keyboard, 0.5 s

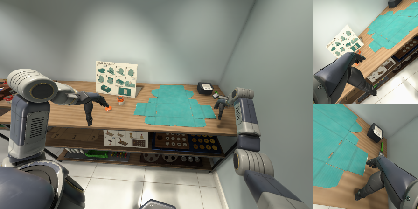R 418 511 508, -2 100 -9, 23 9 97, 96, tips 15 -12 123, 21 106 124, 4 106 125, -13 107 122, -28 104 102. L -265 342 335, 0 100 0, -22 0 -98, 96, tips 15 12 123, 21 -106 124, 4 -106 125, -13 -107 122, -28 -104 102. Base. Head 13 41. Camera 601, 0 65 76, 100 0 0

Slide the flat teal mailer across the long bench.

R> d1 f1 w1 L> d1 w1 B 58 -40 6.1
